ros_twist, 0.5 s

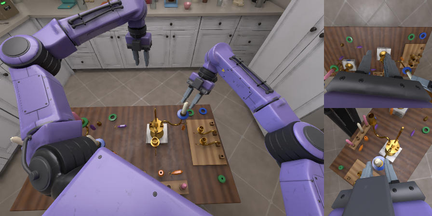R 462 94 325, -56 20 -81, 28 96 4, 34. L 521 362 405, -1 0 -100, 34 -94 0, 35. Base. Head 29 54. Camera 114 35 752, 51 28 -81, 48 -88 0

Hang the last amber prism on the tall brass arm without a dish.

right_twist: {linear: {x: -0.005, y: -0.043, z: 0.094}, angular: {x: -0.12, y: -0.34, z: 0.00}}
right_gripper: {position: 0.034}
left_twist: {linear: {x: 0.000, y: 0.000, z: 0.000}, angular: {x: 0.00, y: 0.00, z: 0.00}}
left_gripper: {position: 0.035}
cmd_vel: {linear: {x: 0.000, y: 0.000}, angular: {z: 0.000}}
head: {pan: 0.00, tilt: 0.00}
